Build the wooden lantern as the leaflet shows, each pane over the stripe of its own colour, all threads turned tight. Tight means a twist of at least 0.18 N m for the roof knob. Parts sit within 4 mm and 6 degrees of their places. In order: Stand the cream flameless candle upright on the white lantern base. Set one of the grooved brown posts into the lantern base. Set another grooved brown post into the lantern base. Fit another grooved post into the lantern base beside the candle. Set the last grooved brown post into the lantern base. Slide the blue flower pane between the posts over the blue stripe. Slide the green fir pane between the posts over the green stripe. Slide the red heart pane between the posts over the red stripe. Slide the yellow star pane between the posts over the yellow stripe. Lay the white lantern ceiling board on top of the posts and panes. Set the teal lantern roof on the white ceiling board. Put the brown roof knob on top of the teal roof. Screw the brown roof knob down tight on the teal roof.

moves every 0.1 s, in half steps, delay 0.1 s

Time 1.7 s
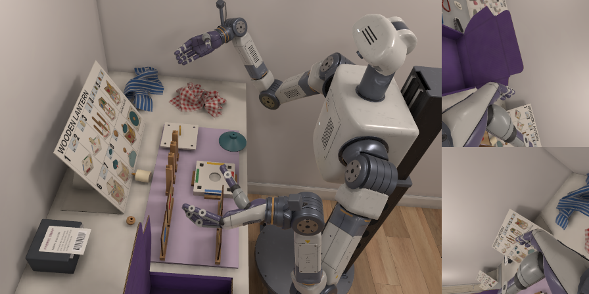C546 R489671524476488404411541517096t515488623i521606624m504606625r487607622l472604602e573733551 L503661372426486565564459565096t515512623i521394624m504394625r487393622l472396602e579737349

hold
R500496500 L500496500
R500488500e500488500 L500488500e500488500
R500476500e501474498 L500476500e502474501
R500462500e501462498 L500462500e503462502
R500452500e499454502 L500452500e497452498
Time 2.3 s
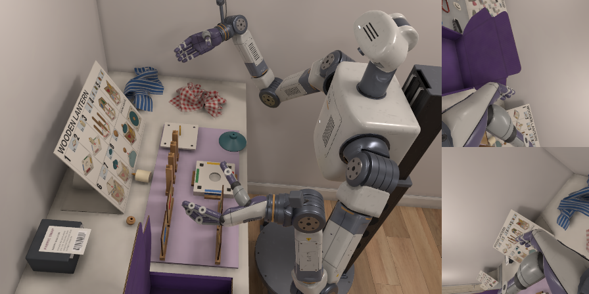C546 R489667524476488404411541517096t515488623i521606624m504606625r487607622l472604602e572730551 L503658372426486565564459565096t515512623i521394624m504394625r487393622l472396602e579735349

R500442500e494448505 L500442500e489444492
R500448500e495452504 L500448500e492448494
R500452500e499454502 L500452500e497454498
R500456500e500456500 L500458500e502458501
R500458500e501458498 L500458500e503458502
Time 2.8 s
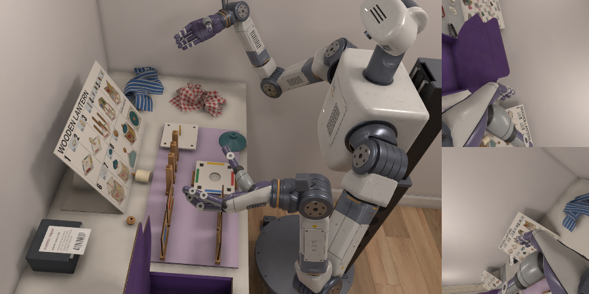C546 R489654524476488404411542517096t515488623i521606624m504606625r487607622l472604602e572718552 L503645372426486565564459565096t515512623i521394624m504394625r487393622l472396602e578722348

R500458500e501458498 L500458500e503458502
R500458500e501456498 L500456500e502456501
R500452500e499454502 L500452500e498454499
R500454500e499454502 L500454500e498454499
R500456500e500456500 L500458500e502458501
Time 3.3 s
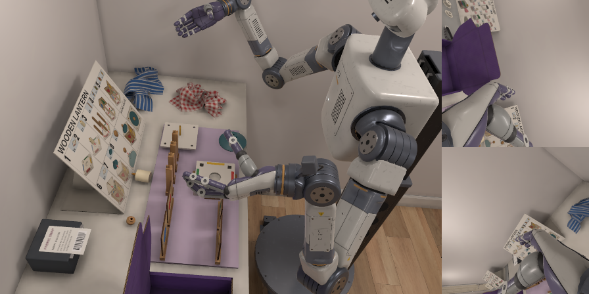C546 R489643524476488404411541517096t515488623i521606624m504606625r487607622l472604602e572707552 L503633372426486565564459565096t515512623i521394624m504394625r487393622l472396602e578711348

R500458500e501458498 L500458500e503458502
R500456500e501456498 L500456500e502456501
R500456500e502456501 L500456500e502456501
R500458500e503458500 L500460500e503458502
R500468500e505462496 L500468500e510466507
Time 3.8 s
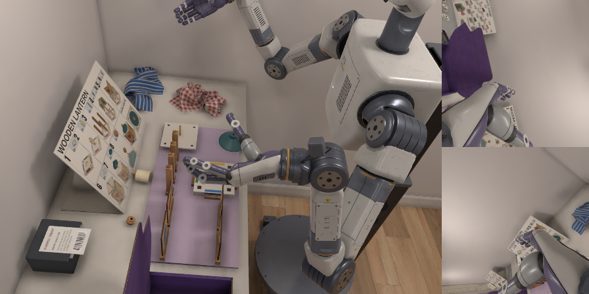C546 R489631524476488404411541517096t515488623i521606624m504606625r487607622l472604602e572695552 L503622372426486565564459565096t515512623i521394624m504394625r487393622l472396602e578700348

R500480500e506476495 L500478500e510478507
hold
hold
hold
hold
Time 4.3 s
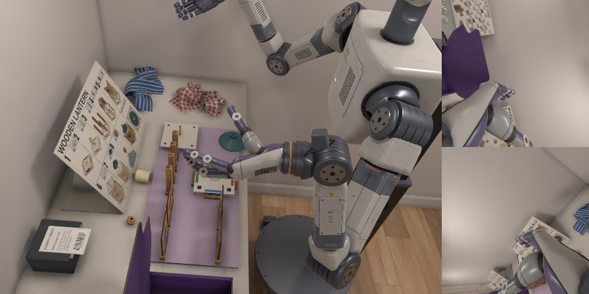C546 R489628524476488404411541517096t515488623i521606624m504606625r487607622l472604602e573690551 L503619372426486565564459565096t515512623i521394624m504394625r487393622l472396602e580695349

hold
hold
B500506500
L500500500 B500520500
B500536500
B500546500
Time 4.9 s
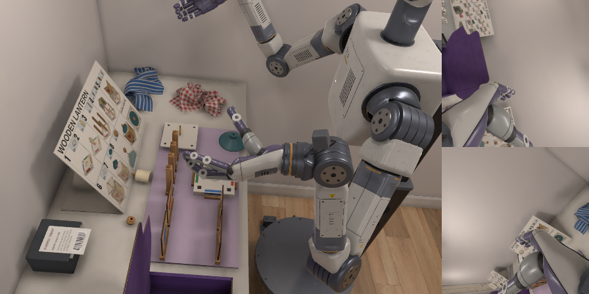C546 R489628521476487404411542517096t515488623i521606624m504606625r487607622l472604602e573690548 L503618369426487566564460565096t515512623i521394624m504394625r487393622l472396602e579695346

B500548500
B500542500
B500527499
hold
hold
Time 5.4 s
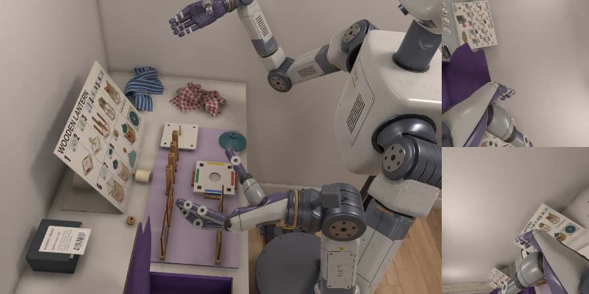C546 R488627497476488404411541518096t515488623i521606624m504606625r487607622l472604602e572690526 L502619345426486566565459564096t515512623i521394624m504394625r487393622l472396602e578695324

hold
hold
hold
hold
hold
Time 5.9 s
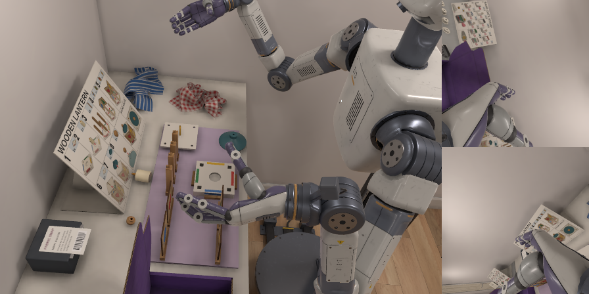C546 R488628499476488404411541517096t515488623i521606624m504606625r487607622l472604602e572690527 L502619348426486566565459565096t515512623i521394624m504394625r487393622l472396602e578695325

hold
hold
hold
hold
Lm500503500
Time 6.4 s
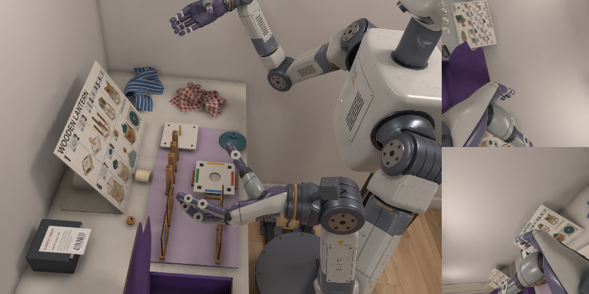C546 R488628499476488404411541517096t515488623i521606624m504606625r487607622l472604602e572690527 L502619348426486566565459565096t515512623i521394624m504394625r487393622l472396602e578695325

Li498500500m500520498r500513502l500503502
Li496500500m500547483r501546492l502524507
Li495500500m502555459r502560468l506556494
Lm503537455r502547450l507560465
Li498500500m502513469r502519457l504535454
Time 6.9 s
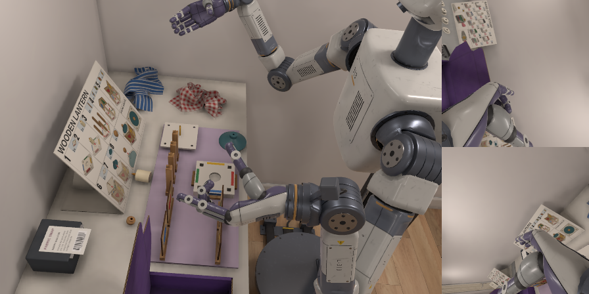C546 R488628499476488404411541517096t515488623i521606624m504606625r487607622l472604602e572690527 L502619348426486566565459565074t515512623i517395624m505451595r488451600l476442604e578695325

Ll501507468
Ll500499487
Lr500500497
Rm500497500 Ll501500498
Ri498500500m500480498r500487501l500497502 Ll501500498
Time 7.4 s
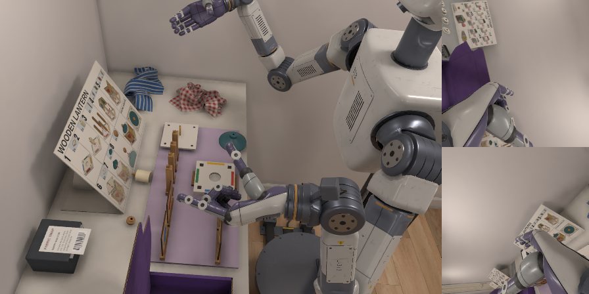C546 R488628499476488404411541517096t515488623i521606624m504606625r487607622l472604602e572690527 L502619348426486566565459565072t515512623i515394624m506456575r490460567l478462561e578695325

Ri496500500m501453483r500460494l502476507
Ri495500500m502445459r502440468l506444494 Ll500500499
Rm502463455r503451451l507440465
Ri498500500m501487469r503478455l504465454
Rl501493468
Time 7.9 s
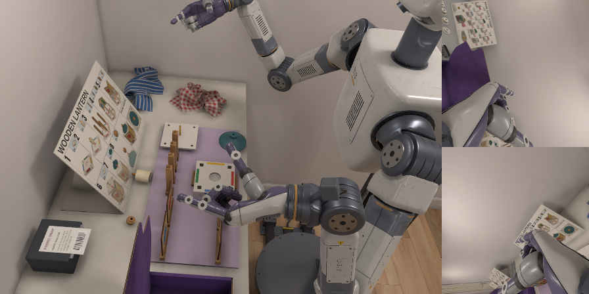C546 R488628499476488404411541517071t515488623i516604624m506544581r490541581l479539583e572690527 L502619348426486566565459565072t515512623i515394624m506456575r490460566l479461559e578695325

Rl500501487
Rt500502501i500498501r500500497l501501495 Lt500498501i500502501
R500508497507494500500t500512501i500489501 L495506507498508496500t500488502i500511502
R502522494516484499500i500488501 L489514519491520491500t500488501i500512501
R502542487530470499500t500513501i500487500 L476524537482538484500t500488501i500510500
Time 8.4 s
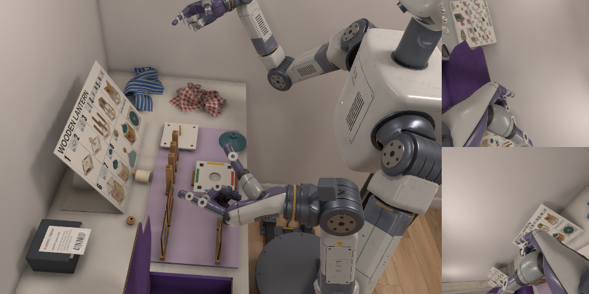C546 R489629499478491403410541516062t515494624i515597626m506544575r490540566l479539560e572690527 L502620349428488568566459563062t515506624i515403626m506456575r490460566l479461559e578694324

R502560480545458503500i500488500 L464536553472556477500t500493500i500506499
R501572474555450510500t500506499i500494500 L456544565464568474500i500509499
R504576471557446513500t500509499i500494500 L453548570460572477500t500497498i500504500e447434460
R506580467557444521500t500503500i500494500m500500499 L452550574456574483500t500492500i500504500e430432477
R506580467553444528500i500499500 L451550578452576488500t500496500i500505500m500500499r500500499e414432497
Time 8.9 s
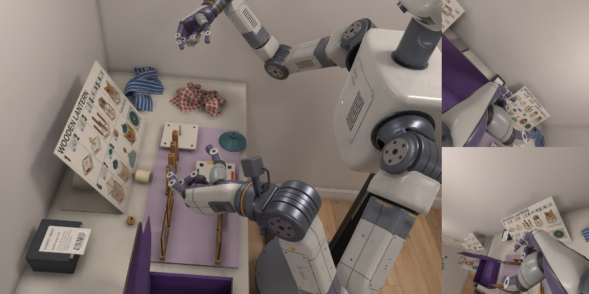C546 R491647493516531406406532494039t515509624i515583625m506544575r490540566l479539560e568682533 L494631365473521594584458534044t515495624i515415626m506456575r490460566l479461559e572683314

R509582467550444536500t500504500i500496500 L451550583450578494500t499500500i500501500e403434519
R509580467544444541500t501516498i501486498m501500498r500501498l500500498 L452550584451576500500t500496500i500505500e397438542
R512582467539444545500t500503500i499500500m500500501r500501500l500500499 L454550588451576507500t501483498i501516498m500500497r500499498l500499498
R514582466533446550500r500500501l500500501 L456550589454574513500t500497500i499500500m500500501r500500501l500499500
R517584466525446555500i499508501l500500501 L458550590454574519500t500503500r500500501l500500501
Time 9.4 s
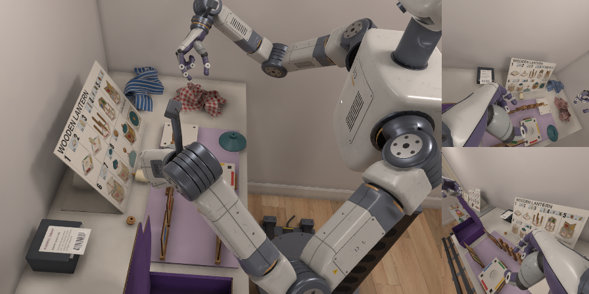C546 R494670486536573442411509456029t516516624i515576625m506544574r490541565l479539559e564680532 L484645385533559574592462490025t516482624i516428625m506456572r490460565l478461558e548667321

R517584466519446556500 L460552590457574526500m500500502
R518582468513448558500 L462554591461574531500i500497500
R518580471507448556500 L464558592464576536500
R515566479502458546500 L466560589469576540500
R510546485497470532500 L467564587474574543500
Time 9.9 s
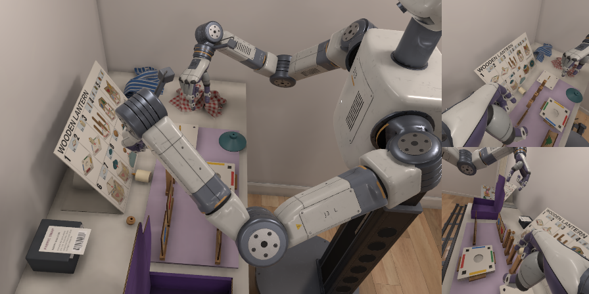C546 R498691479516592465443480420035t515512625i515581626m506544575r490540566l479539560e572688529 L474660406546587519577471443036t515488624i515418626m506456575r490460566l478461560e529656341

R506526492496484519500 L469570588481574548500
L470576587487574550500
L472584583492576549500
L473592579498574548500
L475602573505570545500
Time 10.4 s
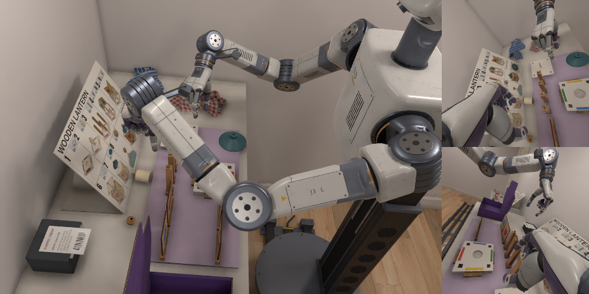C546 R499696477509593465454472416035t515512625i515581626m506544575r490540566l479539560e575692527 L465680426508599485535483408036t515488624i515418626m506456575r490460566l478461560e525655359

L475608566510566544500
L479614557513556536500
L482620549513548529500
L486618534511534523500
L492612521508522516500
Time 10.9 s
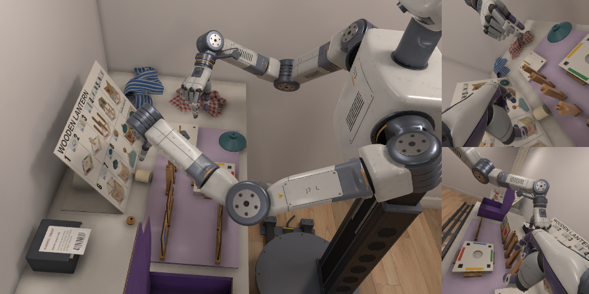C546 R499696477509593465454472416035t515512625i515581626m506544575r490540566l479539560e575692527 L458708441472596498488494401036t515488624i515418626m506456575r490460566l478461560e529666368

L497592510506510509500
L499568504503504502500
L499554502
L500548500
L500546500
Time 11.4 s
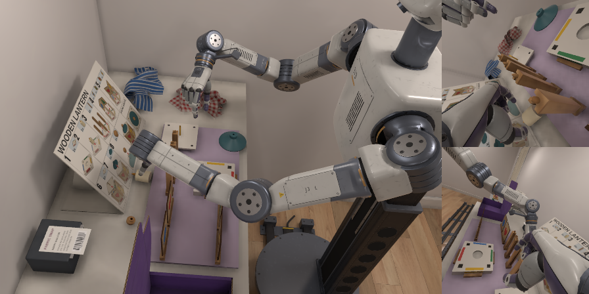C546 R499696477509593465454472416035t515512625i515581626m506544575r490540566l479539560e575692527 L457727443468595503481497402036t515488624i515418626m506456575r490460566l478461560e532672375

L500542500
L500528500
hold
hold
hold
hold
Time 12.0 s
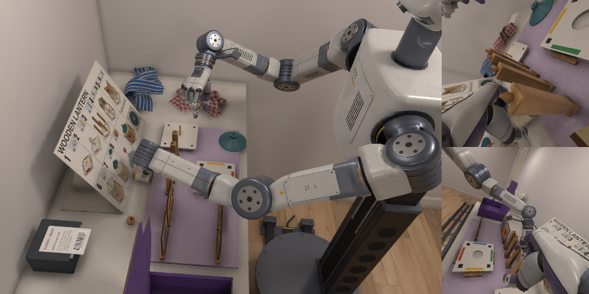C546 R499696477509593465454472416035t515512625i515581626m506544575r490540566l479539560e575692527 L457734443468595503481497402036t515488624i515418626m506456575r490460566l478461560e533674378

L501516498t500494500i500505500
L502530497
L504534498i500505500
L503526500t500496500i500506500
L503518500t500496500i500506500
L503510500t500496500i500506500
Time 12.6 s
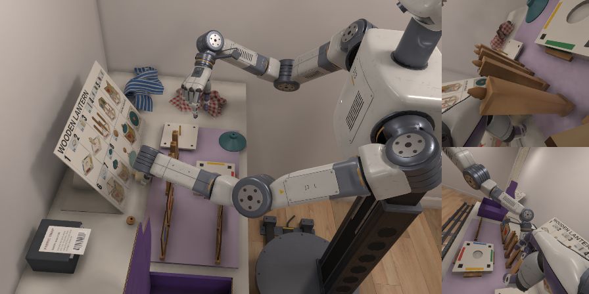C546 R499696477509593465454472416035t515512625i515581626m506544575r490540566l479539560e575692527 L458740443468595503481497402027t515482624i515424626m506456574r490460566l478461560e534675380

L500504500t500496500i500506500
Lt500496500i500506500
Lt500497499i501505499e496494495
Lt500490498i501510497m500500498r500500498l501500498
Lt501483496i502516495m500500497r500500497
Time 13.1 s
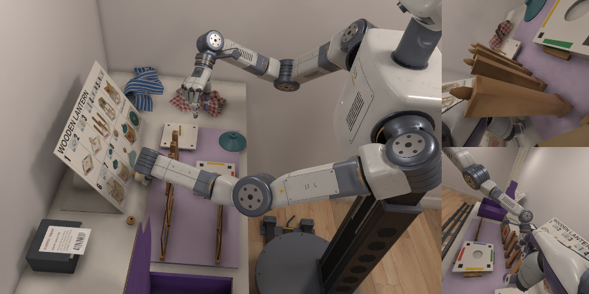C546 R499696477509593465454472416035t515512625i515581626m506544575r490540566l479539560e575692527 L458741443468595503481497402021t515479625i515430626m506456574r490460566l478461560e534675380

Lt501482496i502516496m500500497r500500497l501499497
Lt501481496i502516496m500500497r500500497
Lm500500497r500500497l501500498e496494495
Lt501482496m500500497r500500497l500500498
Lm500500497r500500497l500500498
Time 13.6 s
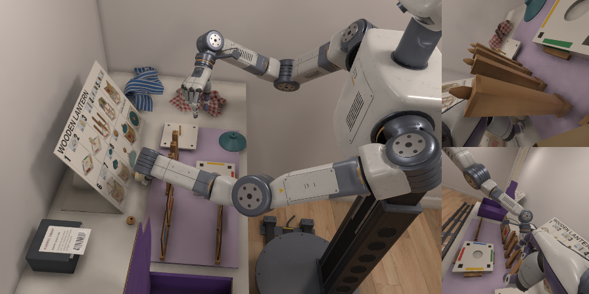C546 R499696477509593465454472416035t515512625i515581626m506544575r490540566l479539560e575692527 L458741443468595503481497402019t515478624i515431625m507456570r490460562l479460556e534674379

hold
Lm500500497r500499498l501502500
Lm500500498
hold
Lr500500499l501500500
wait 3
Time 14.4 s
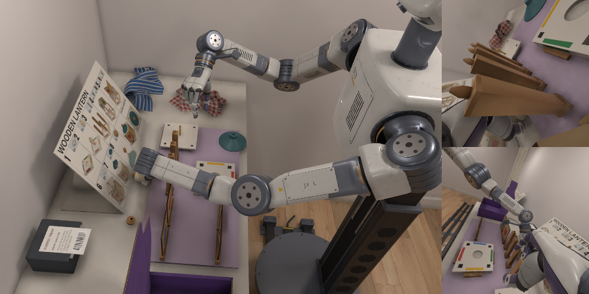C546 R499696477509593465454472416035t515512625i515581626m506544575r490540566l479539560e575692527 L458741443468595503482497402019t515478624i515431625m507456565r490460558l480462554e533674379

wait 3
R500496500 L500498500
R500486500e498488496 L500486500e501488498
R500468500e498472496 L500468500e501472498
R500452500e497458498 L500452500e501460496
R501448498e496454499 L501448498e500458493
R501452498e497456500 L501452498e500458493
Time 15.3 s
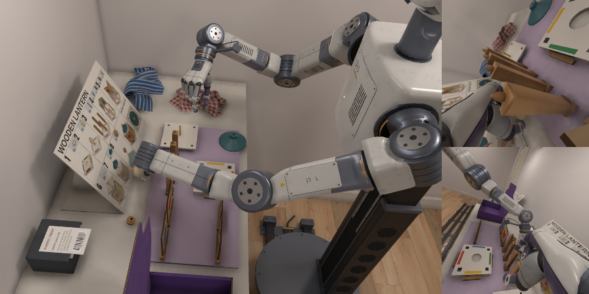C546 R499689477509593465454472416035t515512625i515581626m506544575r490540566l479539560e575687527 L458734443468595503482497402019t515478624i515431625m507456565r490460558l480462554e533669379

R500460500e500458500 L500460500e501458498
R499460502e500458500 L499460502e502460501
R499462502e500458500 L500460503e502460501
R500464500e501458498 L502464501e500458503
R501476498e505466496 L501478498e503462507
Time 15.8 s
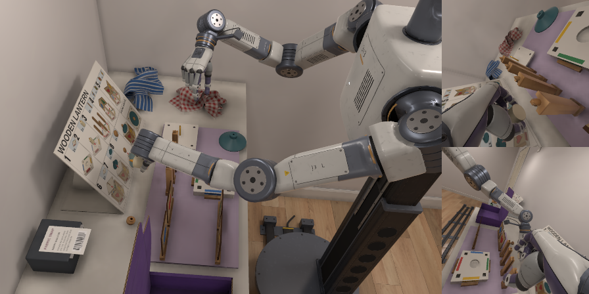C546 R499678477509593465454472416035t515512625i515581626m506544575r490540566l479539560e575676527 L458723443468595503482497402019t515478624i515431625m507456565r490460558l480462554e533658378

R501490498
hold
hold
hold
hold
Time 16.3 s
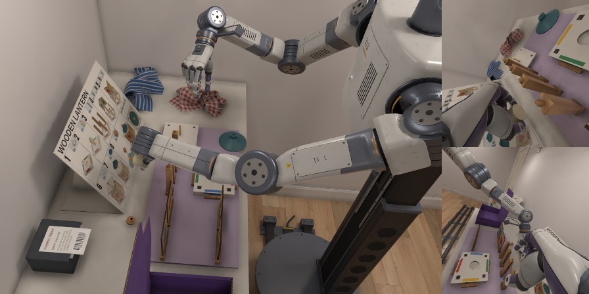C546 R499676477509593465454472416035t515512625i515581626m506544575r490540566l479539560e575672527 L458722443468595503482497402019t515478624i515431625m507456565r490460558l480462554e533654379

L500478500
R500498500 L500456500
L503432500500500503500
R500498500 L513422499504504505500
L535422496510510514500
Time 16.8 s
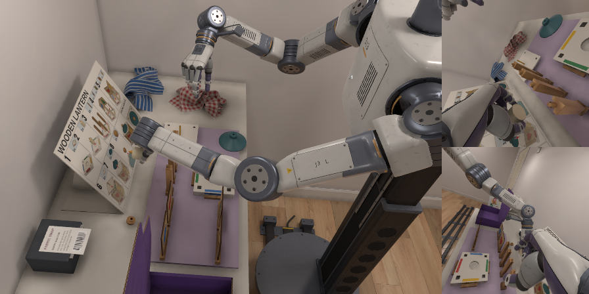C546 R499676477509593464454472416035t515512625i515581626m506544575r490540566l479539560e575672527 L458712443466594503481497402019t515478624i515431625m507456565r490460558l480462554e533653375

L559432493517518522500
R497500493500498500500 L581448489522526531500
R491506479498494496500 L607470488533534540500
R479514460491486491500 L628496486542540545500
R465522436486480485500 L631520485546542545500
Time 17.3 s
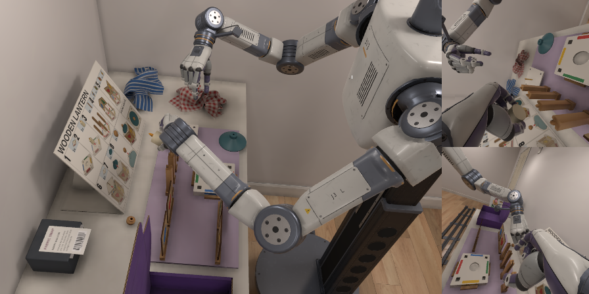C546 R498676475512592463456472415035t515512625i515581626m506544575r490540566l479539560e574672526 L477698442447580529461507408019t515478624i515431625m507456565r490460558l480462554e543663351

R456530417482474480500 L608532486542536537500
R451538406481472479500 L570540491530524526500
R454546413482474480500 L535536496517514514500
R467552437489482485500 L512522501
R482552460494490491500 L503508502503502500500
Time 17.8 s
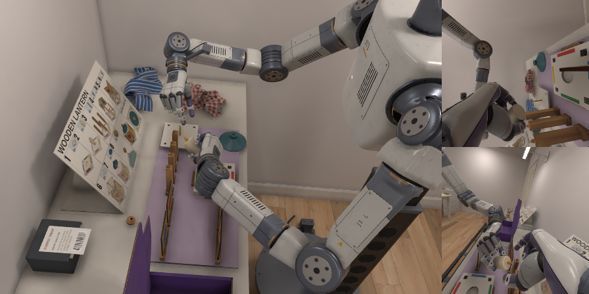C546 R488685454536582455470465411035t515512625i515581626m506544575r490540566l479539560e556668509 L497704441440554560438517423019t515478624i515431625m507456565r490460558l480462554e566677339

R501542478
R509528484
R507514493
R501504498
hold
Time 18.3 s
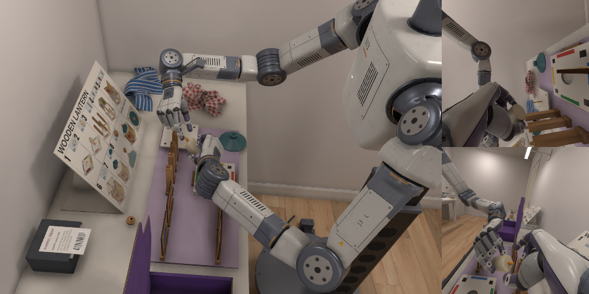C546 R488693449539580455471464411035t515512625i515581626m506544575r490540566l479539560e553668502 L497705441441554560438517424019t515478624i515431625m507456565r490460558l480462554e567678339

hold
R507508497498502499500
R513518492498504496500
R517524487
R512522487
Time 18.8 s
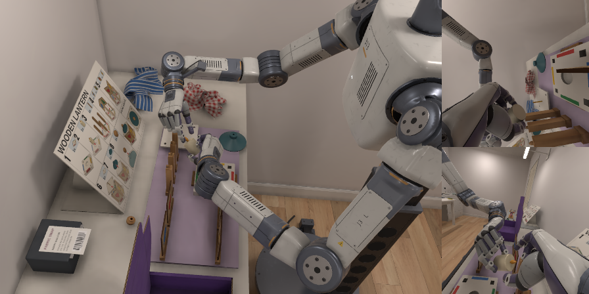C546 R490695448539579454469464412035t515512625i515581626m506544575r490540566l479539560e554669502 L497705441441554560438517424019t515478624i515431625m507456565r490460558l480462554e567678339

R509522487498500499500
R508520489
R507512493
hold
hold
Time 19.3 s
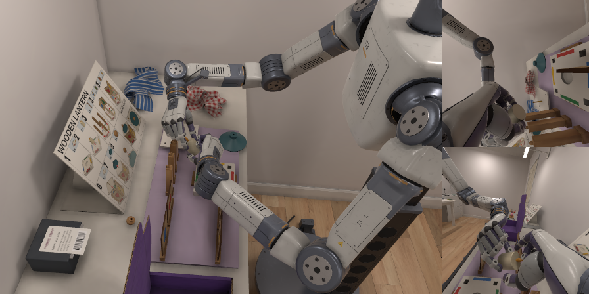C546 R492700445540579453469464412035t515512625i515581626m506544575r490540566l479539560e557672501 L497705441441554560438517424019t515478624i515431625m507456565r490460558l480462554e567678339

R500500500
hold
Rt500507500i500495500
R501502498
Rt500506500i500495500
R501502498t500505500i500494500
R501502498t500504500i500494500
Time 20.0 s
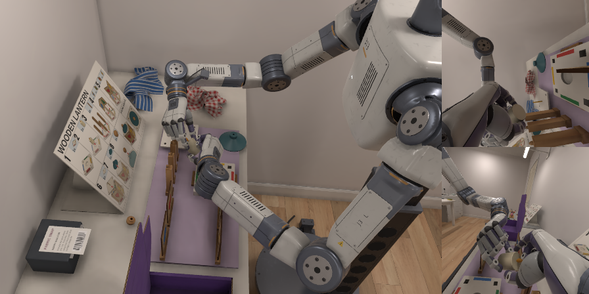C546 R492700445540579453469464412027t515518625i515577626m506544575r490540566l479539560e557672501 L497705441441554560438517424019t515478624i515431625m507456565r490460558l480462554e567678339

Rt500504500i500494500
R500502500t500500499i500494500
Rt500501499i500498499 L500500500
Rt500508498i501493498m500500499r500500499l500500499
Rt501515497i502487497m500500497r500500497l500500497
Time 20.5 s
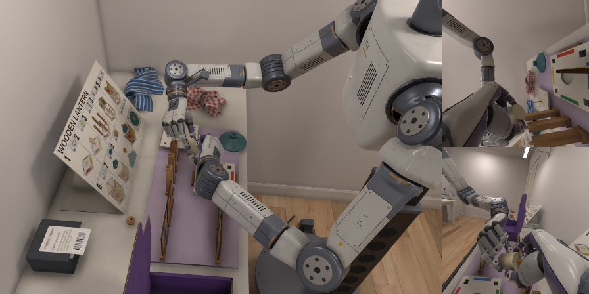C546 R492700445540579453469464412022t515521624i515571625m506544575r490540566l479539560e557672501 L497705441441554560438517424019t515478624i515431625m507456565r490460558l480462554e567678339

Rt501519496i502483496l501500497
R500500500m500500497r500500497
Rm500500497r500500497l501501498
Ri502483495m500500497l500500498
Rm500500497r500500497l500500498
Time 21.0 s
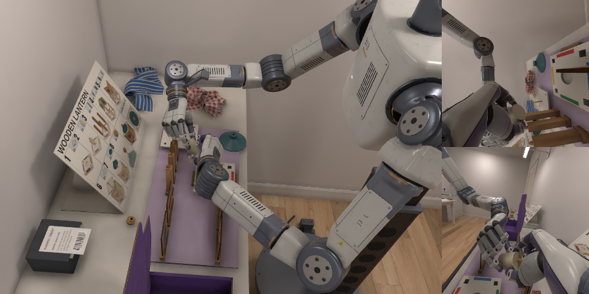C546 R492700445540579453469464412019t515523624i515570625m506544570r491540562l479540556e557672501 L497705441441554560438517424019t515478624i515431625m507456565r490460558l480462554e567678339

Rm500500497l500500498 Lt501487497i502512497l500501500
Rm500500497r499500497l500501498 Lt500495499i500504499l500500501
Lt500501500i500499500l500499500
Ri502483496m500500497r500501498l500501498 Lt500503500i500497500l500499500
Lt500505500i500495500
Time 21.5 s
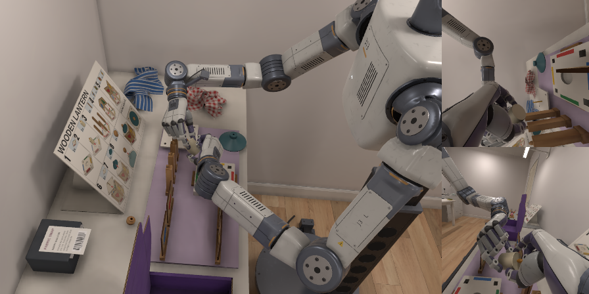C546 R492700445540579453469464412019t515523624i515570625m506544565r490540558l479540553e557672501 L497705441441554560438517424022t515479624i514430625m507456565r490460558l479462554e567678339

Lt500511500i501488500m500501504r500500502l500500502
Rt502517496m500501499r499501499l500501499 Lt500507500i501491500m500500506r500500506l500500503
Lm500500506l500500503
Li500499500m500500505r500500504l500499503
Rr500502499 Ll501500502
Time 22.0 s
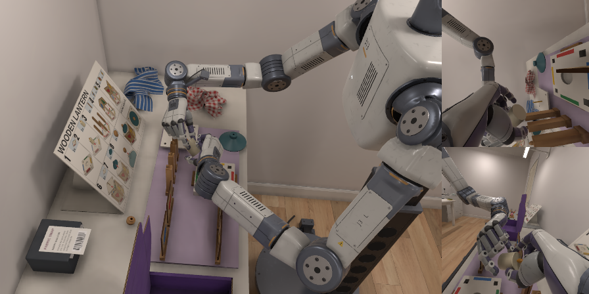C546 R492700445540579453469464412019t515523624i515570625m506545563r490541556l478542551e557672501 L497705441441554560438517424035t515488624i515419625m507456572r491460563l478461557e567678339

Lr500500502
Ll500500501
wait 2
L501498498
L511490488
L523480477e511488464
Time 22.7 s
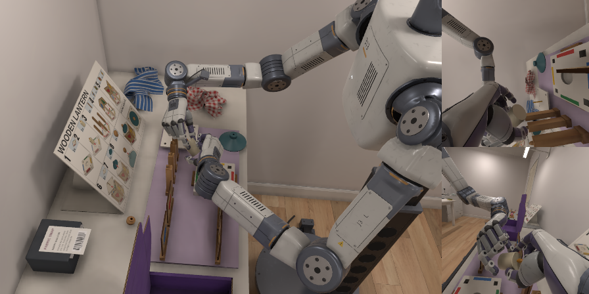C546 R492700445540579453469464412020t515523624i515570625m506545563r490543556l478542551e557672501 L497704441441554560438517424036t515488624i515419625m507457574r491460566l478461559e567677339

L533472467
L531466463498498499500
L510454465489484487500
L482444470481468474500e474464467
L463446473480454463500e472482497
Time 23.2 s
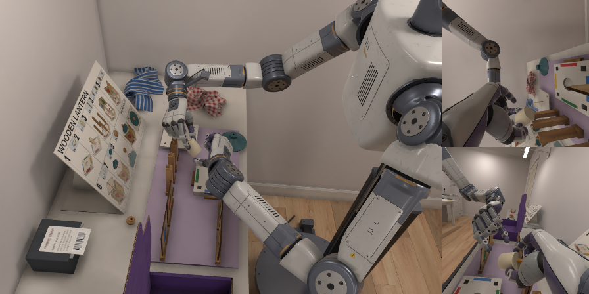C546 R492700445540579453469464412020t515523624i515570625m506545563r490543556l478542551e557672501 L502695432440560553445517418036t515488624i515418625m507457574r491460566l478461559e570673328

R500502500502502501500 L453456469478446455500e470496518
R510508500509506509500 L450462464481440447500e461494527
R526516499518510520500 L446466462485438445500
R544524497529516535500 L450472464492442445500
R558532495539522545500 L452476464499446450500
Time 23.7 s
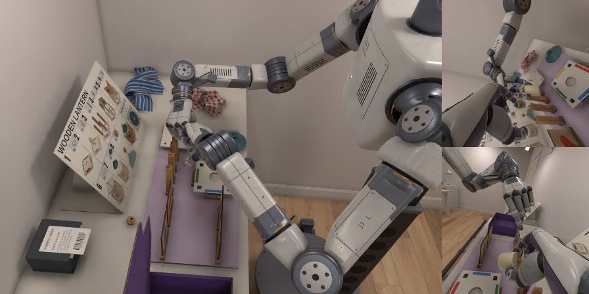C546 R495703445530586459467468411020t515523624i515570625m506545563r490543556l478542551e562675503 L490686422456588515496515401036t515488624i515418625m507457574r491460566l478461559e560669331

R567540492546526553500 L453478462503448451500
R571546490550528553500 L452478461508448451500
R570554488553528553500e611524527 L450480460513446450500
R565566488551526549500 L450482457518446451500
R550568489541520539500 L456484461519452460500
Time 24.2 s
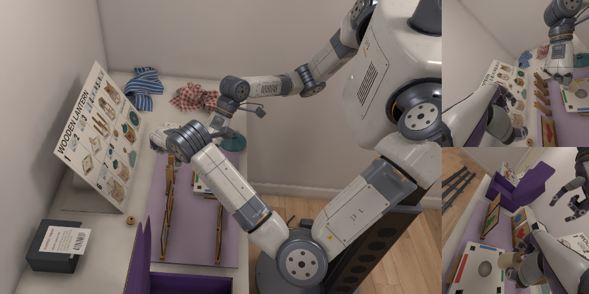C546 R510715444482598499456490411020t515523624i515570625m506545563r490543556l478542551e590685513 L480681412493599510548512413036t515488624i515418625m507457574r491460566l478461559e552665336

R529560494524512522500 L468486470515464472500
R508542499 L480492480510478483500
R500522503503502502500 L489498492506490492500
R498508503
hold
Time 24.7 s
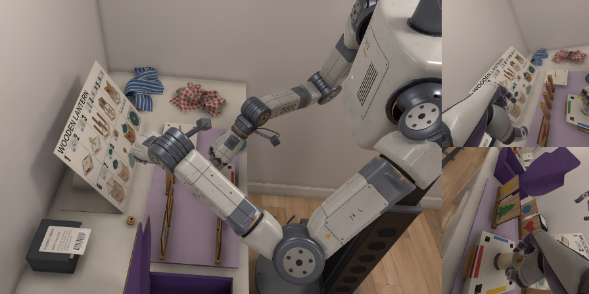C546 R515726444468594515450497414020t516523624i515570625m506545563r490543556l478542551e603688509 L474679406509597521568509427036t515488624i515418625m507457574r491460566l478461559e549663337

R500500500
hold
R501504498
R498508499503500500500
R500510497504500501500
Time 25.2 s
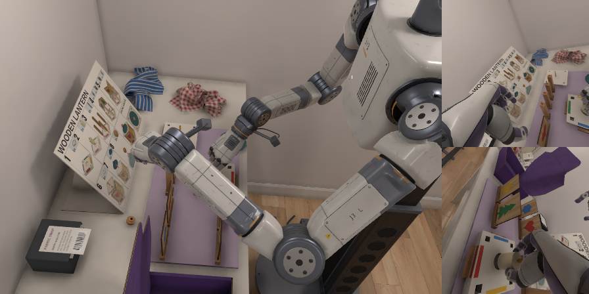C546 R515727444468594515450497414020t516523624i515570625m506545563r490543556l478542551e604688509 L474679407509597521568509427036t515488624i515418625m507457574r491460566l478461559e549664337

R500510497504500501500
R501510498
R500510500
R499510502
R499510502
